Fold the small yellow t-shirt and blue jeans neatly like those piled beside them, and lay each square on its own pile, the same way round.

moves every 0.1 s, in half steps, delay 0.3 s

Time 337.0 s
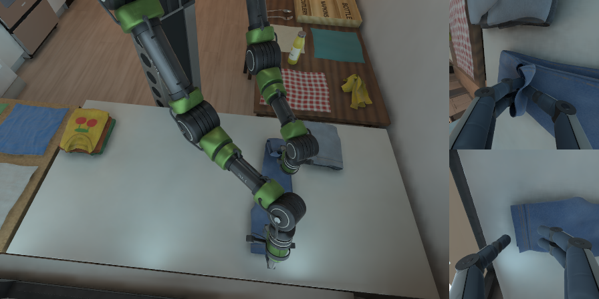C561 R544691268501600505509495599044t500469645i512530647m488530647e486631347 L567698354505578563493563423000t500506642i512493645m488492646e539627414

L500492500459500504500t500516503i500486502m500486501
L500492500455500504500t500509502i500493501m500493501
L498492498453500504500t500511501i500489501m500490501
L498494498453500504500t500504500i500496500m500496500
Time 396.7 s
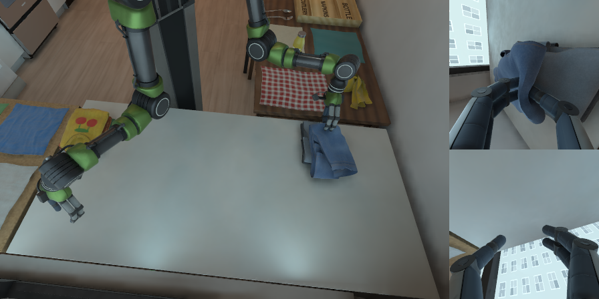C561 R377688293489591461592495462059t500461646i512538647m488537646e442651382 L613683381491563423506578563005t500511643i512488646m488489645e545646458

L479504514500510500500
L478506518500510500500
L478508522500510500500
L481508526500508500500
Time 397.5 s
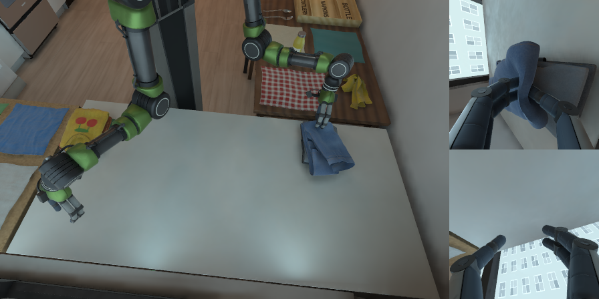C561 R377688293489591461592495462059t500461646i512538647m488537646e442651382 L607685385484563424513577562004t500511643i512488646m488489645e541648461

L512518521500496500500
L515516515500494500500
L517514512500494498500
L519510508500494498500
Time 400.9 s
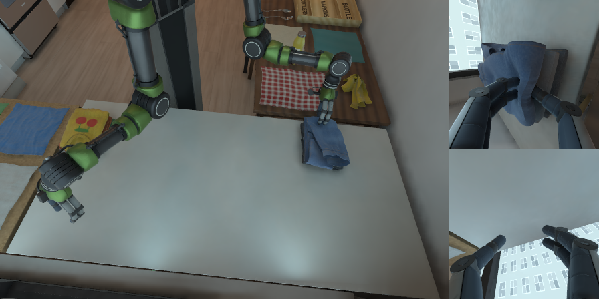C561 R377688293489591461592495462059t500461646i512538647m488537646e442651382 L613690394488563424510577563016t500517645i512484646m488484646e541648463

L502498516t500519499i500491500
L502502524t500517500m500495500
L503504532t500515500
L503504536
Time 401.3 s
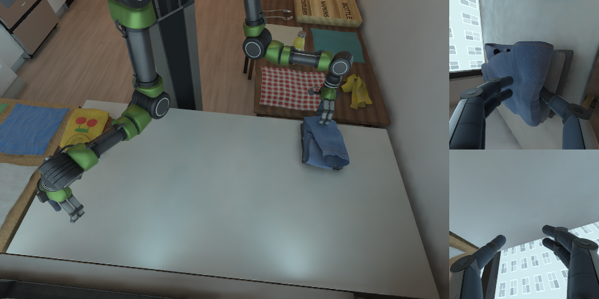C561 R377688293489591461592495462059t500461646i512538647m488537646e442651382 L613688392488563424510577562039t500529645i512472647m488472646e541648463

L504504539t500508501
L505498535t500493501
L503496532t500489501
L503496530
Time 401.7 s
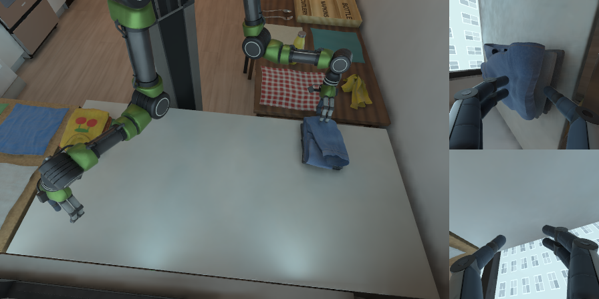C561 R377689293489591461592495462059t500461646i512538647m488537646e442651382 L613689397488563424510577563059t500544645i512467647m488467646e540648464

L502498524
L502500518
hold
hold
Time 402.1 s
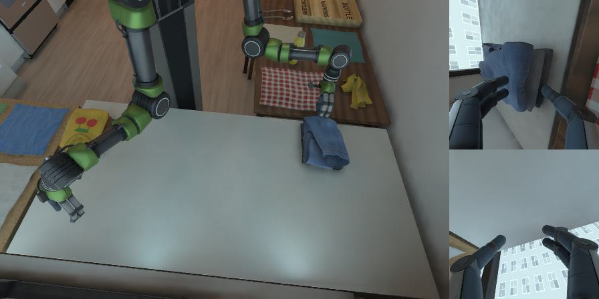C561 R377688293489591461592495462059t500461646i512538647m488537646e442651382 L614688402488563424510577563052t500536646i512467647m488467646e540649466

hold
L498498502
hold
hold
L500492504500504498500t500508500i500492500m500491500
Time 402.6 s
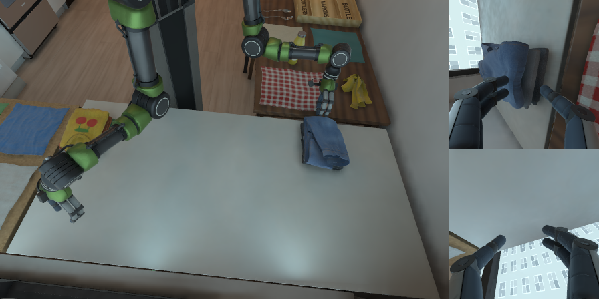C561 R377688293489591461592495462059t500461646i512538647m488537646e442651382 L615688404488563424510577563050t500535646i512467647m488467646e540649466

L501486506502508496500t500514500i500485500m500485500
L501480506505512494500
L501478506505514492500
L501476506507514491500
L501474508507516491500
L501472508507518491500t500501500
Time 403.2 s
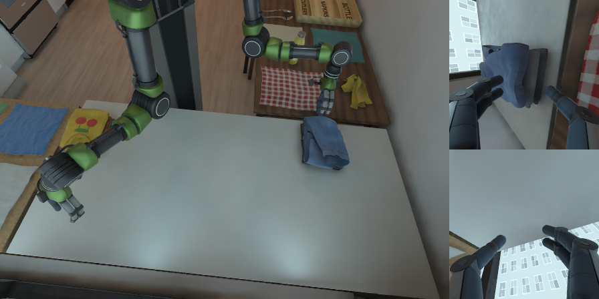C561 R377688293489591461592495462059t500461646i512538647m488537646e442651382 L615687405486564425513576563073t500546646i512456647m488456647e540649466

L501472506507520491500
L502474504507520489500
L502476504509520489500
L502476502509522487500
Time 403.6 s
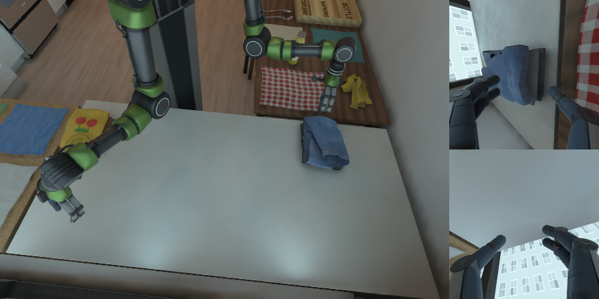C561 R377688293489591461592495462059t500461646i512538647m488537646e442651382 L615683406483568429523573564079t500548646i512452647m488453646e542648465

L500478500511526485500
L500478498512530483500
L500480496514534483500
L501480494514536481500
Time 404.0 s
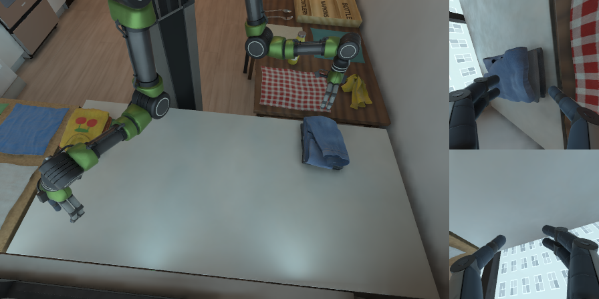C561 R377688293489591461592495462059t500461646i512538647m488537646e442651382 L615679406479573435536568564079t500549646i512452647m488453646e543648464

L501482490514538481500
L501482488514538479500
L501482484514538479500
L500484484516536479500
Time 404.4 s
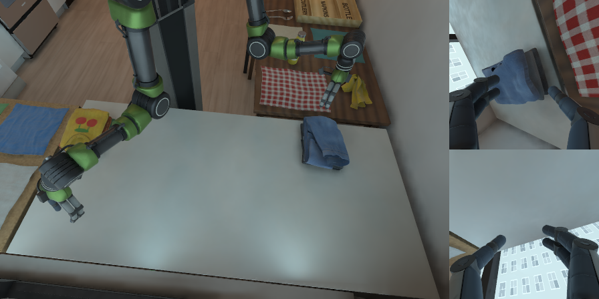C561 R377688293489591461592495462059t500461646i512538647m488537646e442651382 L615676406475580445554559561079t500549646i512452647m488453646e545647461

L500486484516536479500
L500488484516538479500
L500490484514538479500
L500492484514538479500
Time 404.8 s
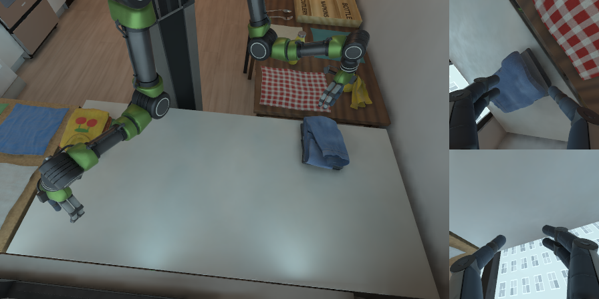C561 R377688293489591461592495462059t500461646i512538647m488537646e442651382 L616673404474587457573546551079t500549646i512452647m488453646e546646458

L499496486514536481500
L497498486514534481500
L497500486514532481500
L497502486512532481500
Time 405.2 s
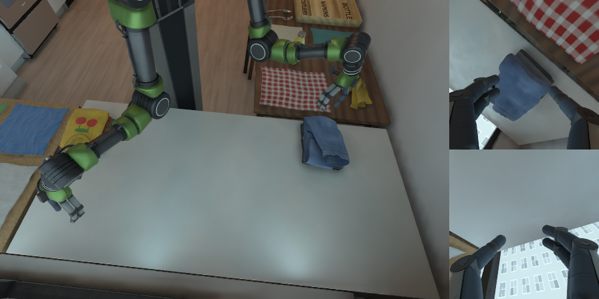C561 R377688293489591461592495462059t500461646i512538647m488537646e442651382 L616671401478593471587533537079t500549646i512452647m488453646e546645455

L497504486512532483500
L497506486511530485500
L497506486511528485500
L497508488511526485500
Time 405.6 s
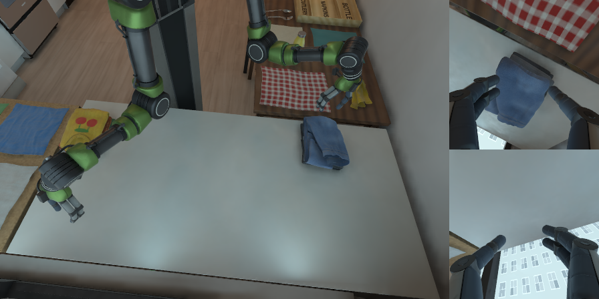C561 R377688293489591461592495462059t500461646i512538647m488537646e442651382 L616671399483597481595521523079t500549646i512452647m488453646e545646454

L497508488509526485500
L497508490509524487500
L497508490507522487500
L497508490507520489500
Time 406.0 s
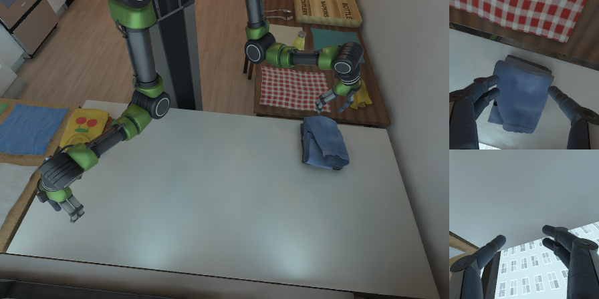C561 R377688293489591461592495462059t500461646i512538647m488537646e442651382 L616673396489599491599511507079t500549646i512452647m488453646e543646453

L499508492507518491500
hold
L500502498502506496500
hold
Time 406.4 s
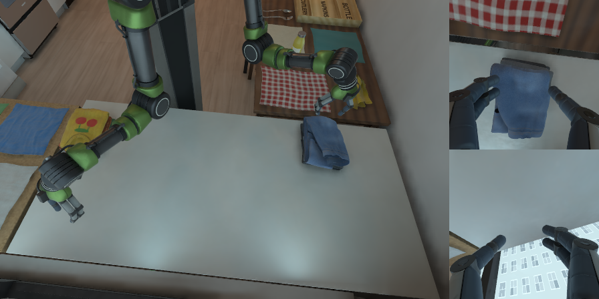C561 R377688293489591461592495462059t500461646i512538647m488537646e442651382 L615674394497600498600503492079t500549646i512452647m488453646e541646453

hold
L498498504
hold
hold
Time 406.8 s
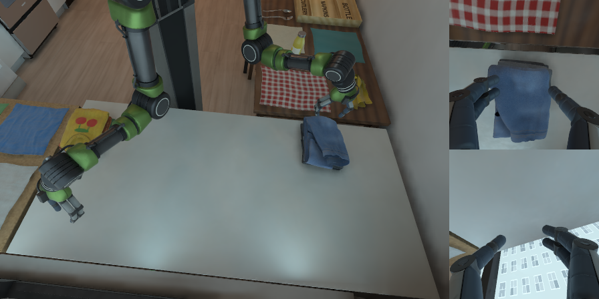C561 R377688293489591461592495462059t500461646i512538647m488537646e442651382 L615675393500600500599500486079t500549646i512452647m488453646e540647453

L496502502
L492508503
L487514505
L483518506
L481524506
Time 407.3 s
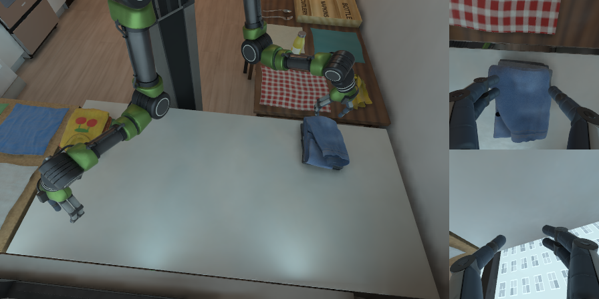C561 R377688293489591461592495462059t500461646i512538647m488537646e442651382 L615675393500600500599500486079t500549646i512452647m488453646e540647453

L479530506
L484532504
L487534505
L494536503
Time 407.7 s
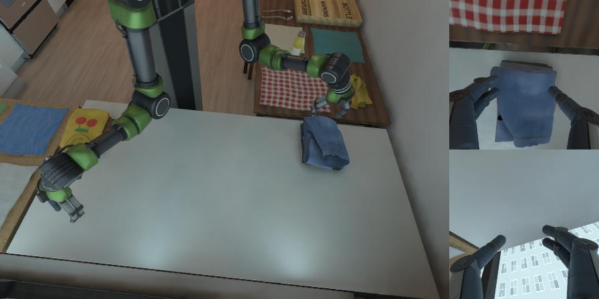C561 R377688293489591461592495462059t500461646i512538647m488537646e442651382 L613678394500600500599500486079t500549646i512452647m488453646e538648455

L496536504
L498534504
L498530504
L498526504
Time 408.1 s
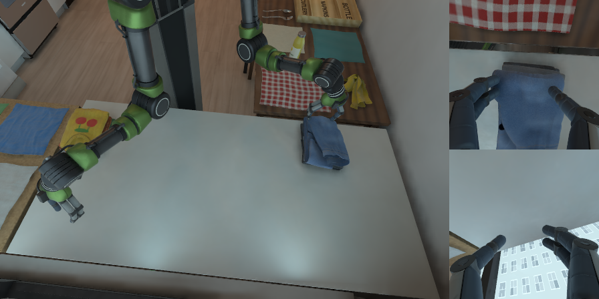C561 R377688293489591461592495462059t500461646i512538647m488537646e442651382 L610684394500600500599500486079t500549646i512452647m488453646e535648457

L500520504
L500514504m500499500
hold
hold
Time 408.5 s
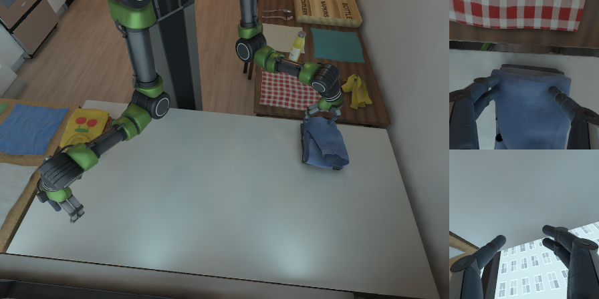C561 R377688293489591461592495462059t500461646i512538647m488537646e442651382 L610689394500600500599500486079t500549646i512452647m488453646e534649458

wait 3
L498496502
L498484502
L498472502
L500462500m500499501
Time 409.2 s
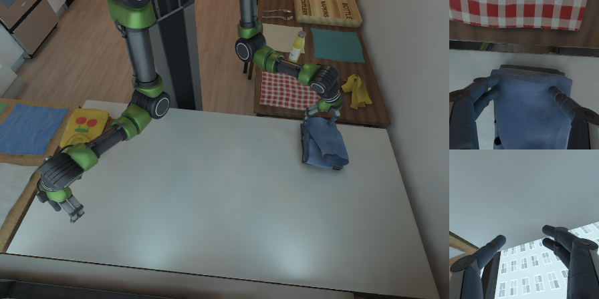C561 R377689293489591461592495462059t500461646i512538647m488537646e442651382 L610690394501600500599499487080t500549646i512452647m488452646e534649458

L500456498
L498454496
L497452486m500501500
L496454476
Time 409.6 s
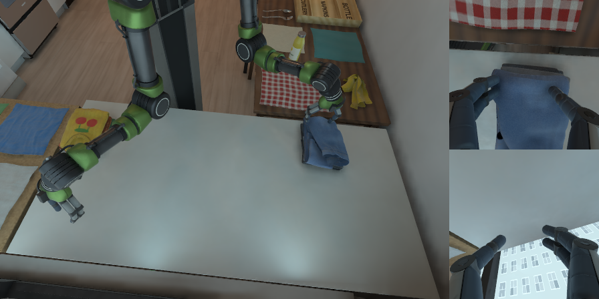C561 R377688293489591461592495462059t500461646i512538647m488537646e442651382 L610687394500600500599500486080t500549646i512452647m488452647e534649458

L496456459
L493460449
L492466439
L492474437
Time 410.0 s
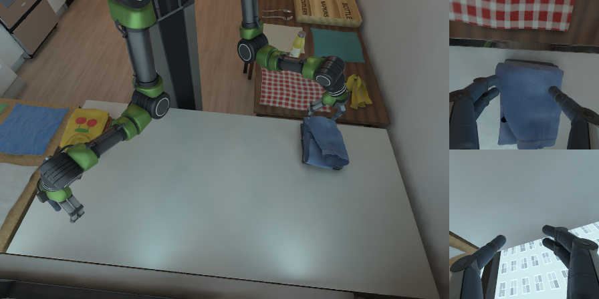C561 R377688293489591461592495462059t500461646i512538647m488537646e442651382 L610679392500600500599500486080t500549646i512452647m488452647e536648455

L490484437
L490490435
L490494435
L490496435
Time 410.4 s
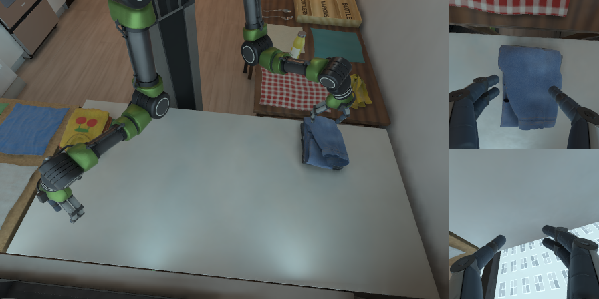C561 R377688293489591461592495462059t500461646i512538647m488537646e442651382 L609673382500600500599500486080t500549646i512452647m488452647e540645448

L492498439
L491498441
L493502447
L493506451
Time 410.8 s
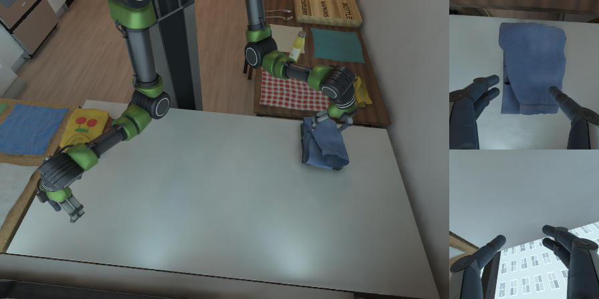C561 R377688293489591461592495462059t500461646i512538647m488537646e442651382 L607672371500600501599500486080t500549646i512452647m488452647e542642440

L494512457
L494516461
L495516467
L496514474
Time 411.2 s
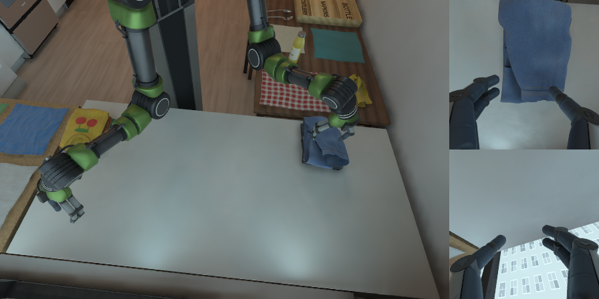C561 R377689293489591461592495462059t500461646i512538647m488537646e442651382 L606672361500600501599500486080t500549646i512452647m488452647e544639434

L498508484
hold
hold
hold
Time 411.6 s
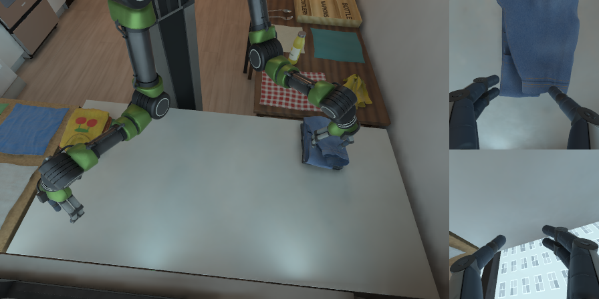C561 R377689293489591461592495462059t500461646i512538647m488537646e442651382 L605675354500600501599500486080t500549646i512452647m488452647e545637430

L500502502498500498500
L500504502498500496500
L498508500499500492500
L498510498499500488500
L496516498500500484500
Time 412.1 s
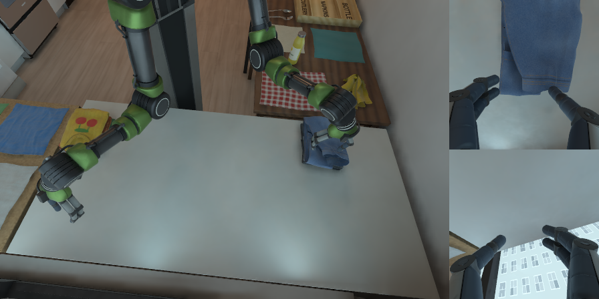C561 R377688293489591461592495462059t500461646i512538647m488537646e442651382 L605676353500600500599500486080t500549646i512452647m488452647e545636429

L498522500498500482500
L498528500498500484500
L498532502499500486500
L498534502
